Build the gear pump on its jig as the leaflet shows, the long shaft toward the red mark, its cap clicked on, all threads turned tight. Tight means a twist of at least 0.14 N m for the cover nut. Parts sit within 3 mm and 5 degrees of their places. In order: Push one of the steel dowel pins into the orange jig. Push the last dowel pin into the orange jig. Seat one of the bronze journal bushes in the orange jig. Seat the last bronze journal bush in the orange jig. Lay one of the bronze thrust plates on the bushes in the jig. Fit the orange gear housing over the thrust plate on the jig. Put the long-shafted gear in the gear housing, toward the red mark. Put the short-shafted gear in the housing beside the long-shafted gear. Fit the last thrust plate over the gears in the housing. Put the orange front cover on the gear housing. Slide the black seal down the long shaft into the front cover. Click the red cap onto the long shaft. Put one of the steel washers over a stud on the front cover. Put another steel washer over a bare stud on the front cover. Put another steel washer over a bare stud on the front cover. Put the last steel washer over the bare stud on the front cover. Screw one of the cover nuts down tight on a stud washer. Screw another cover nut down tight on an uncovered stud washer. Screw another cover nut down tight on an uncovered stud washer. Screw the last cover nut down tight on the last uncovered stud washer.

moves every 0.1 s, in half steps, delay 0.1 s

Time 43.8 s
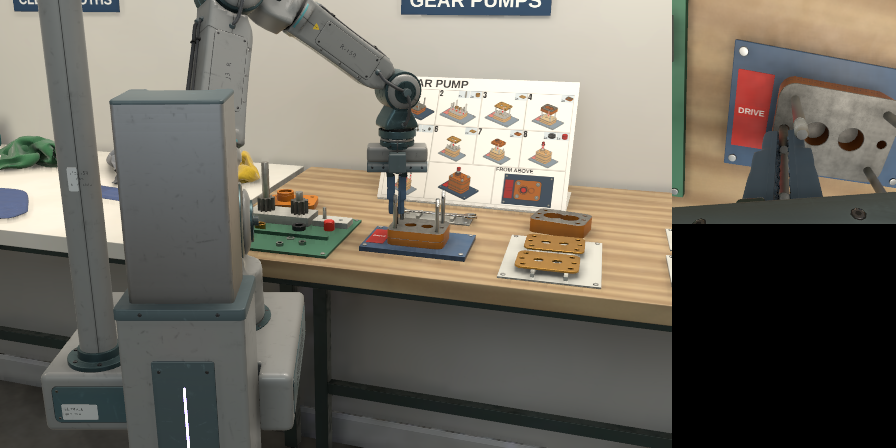C518 R528610604500600500600500494006e457506577

R500514500
R500514500
R500500500
hold
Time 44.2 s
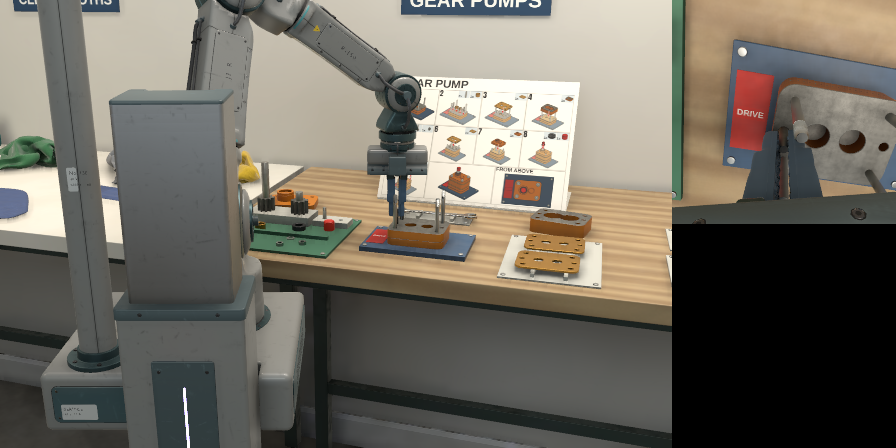C518 R528611604500600500600500494006e457506578

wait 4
R500500500
hold
hold
hold
R500500500500500500510
R500500500500500500507
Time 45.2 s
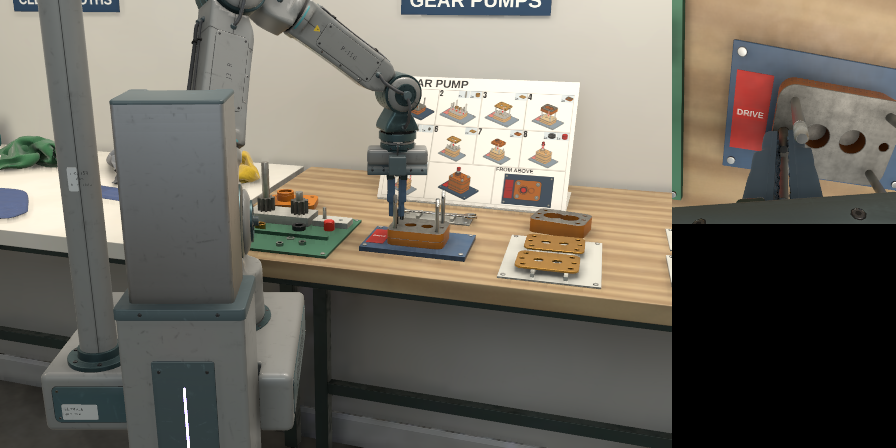C518 R528611604500600500600500494006e457506578

hold
R500492500
R500482500
R500476500
